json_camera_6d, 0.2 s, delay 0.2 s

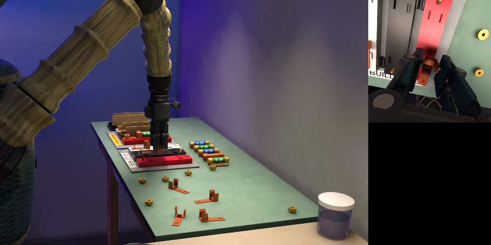R -87 68 1782, -2 97 25, 28 25 -93, 30. Base. Camera 621, 3 -97 -26
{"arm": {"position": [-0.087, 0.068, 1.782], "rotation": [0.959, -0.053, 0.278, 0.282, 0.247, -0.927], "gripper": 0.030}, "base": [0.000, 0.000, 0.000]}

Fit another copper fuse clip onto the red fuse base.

{"arm": {"position": [-0.097, 0.077, 1.791], "rotation": [0.951, -0.054, 0.303, 0.307, 0.253, -0.918], "gripper": 0.026}, "base": [0.000, 0.000, 0.000]}
